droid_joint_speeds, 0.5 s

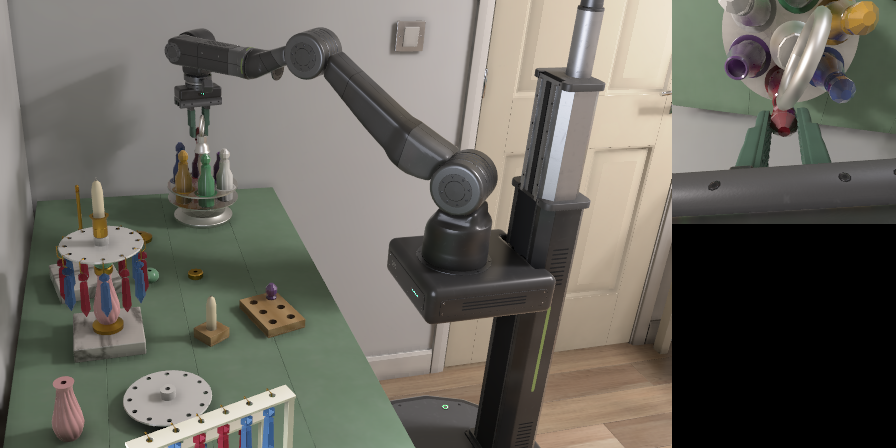R joints 44 66 23 0 91 33, 549 -556 215, 0 0 -100, 97 23 0, 23. Torso joints 449. Base. Camera 785 1353 867, -28 -86 -43, -96 29 6

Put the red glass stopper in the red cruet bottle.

[0.00, 0.04, 0.08, 0.00, -0.11, 0.00, 1.00, 0.000, 0.000, 0.000, 0.000]
